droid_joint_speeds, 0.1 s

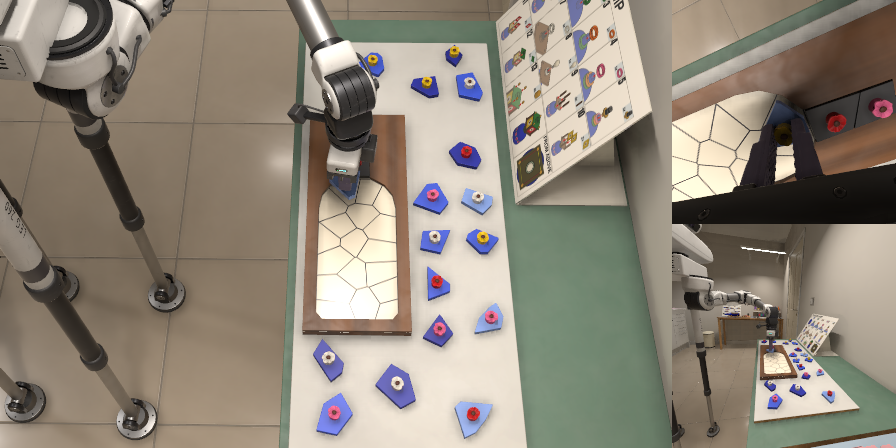R joints -70 97 102 129 92 77 125, 605 47 66, -1 1 -100, 7 100 1, 16. Torso joints 620. Base. Camera 680 -727 1246, -6 50 -86, 99 11 0

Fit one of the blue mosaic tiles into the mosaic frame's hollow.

[0.01, -0.01, 0.02, 0.00, 0.02, -0.01, -0.01, 1.00, 0.000, 0.000, 0.000, 0.00]
